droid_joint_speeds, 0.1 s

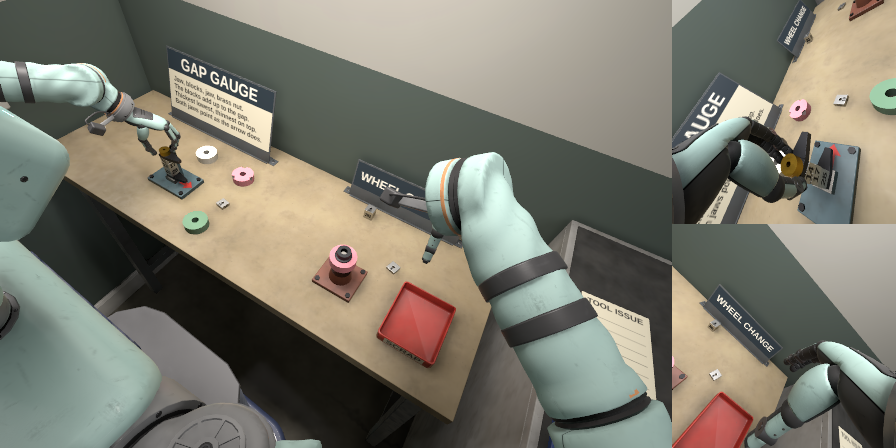R joints 79 89 -47 121 -129 94 -153, 485 -279 1094, 0 0 -100, 100 0 0, 81, tips 13 -10 103, 18 89 104, 3 90 105. L joints 29 101 -34 110 116 -44 -3, 458 395 930, -1 1 -100, -85 53 2, 28, tips 13 -19 104, 18 -60 105, 3 -60 105. Torso joints 223. Base. Camera 111 -298 1507, 55 30 -78, 56 -83 8

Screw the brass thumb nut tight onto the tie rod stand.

[0.00, 0.00, 0.00, 0.00, 0.00, 0.00, 0.00, 0.00, 0.000, 0.000, 0.000, 0.000, 0.000, 0.000, 0.000, 0.000, 0.000, 0.18, 0.01, -0.09, 0.60, -2.15, -0.64, 3.70, 0.65, 0.000, 0.000, 0.000, 0.000, 0.000, 0.000, 0.000, 0.000, 0.000, 0.000, 0.000, 0.000, 0.00]
